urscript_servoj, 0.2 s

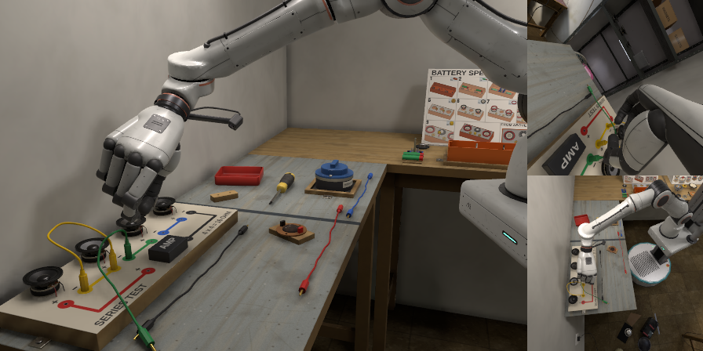R joints 6 49 67 -106 -65 75, 833 79 923, 36 7 -93, 16 98 14, 11, tips 24 43 155, 25 90 156, 9 62 105, -14 57 93, -30 56 84. Torso joints 504. Base. Camera 641 865 1232, -4 -96 -29, -100 4 -2
servoj([0.1086, 0.8540, 1.1623, -1.8536, -1.1313, 1.3152])
rq_move(234)
set_thumb([0.024, 0.043, 0.155])
set_index([0.025, 0.090, 0.156])
set_middle([0.009, 0.062, 0.105])
set_ring([-0.014, 0.057, 0.093])
set_little([-0.030, 0.056, 0.084])
set_torso([0.504])
set_base([0.000, 0.000, 0.0000])

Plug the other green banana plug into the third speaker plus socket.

servoj([0.0474, 0.8336, 1.1952, -1.9291, -1.0090, 1.4695])
rq_move(235)
set_thumb([0.024, 0.044, 0.154])
set_index([0.025, 0.089, 0.156])
set_ring([-0.014, 0.057, 0.094])
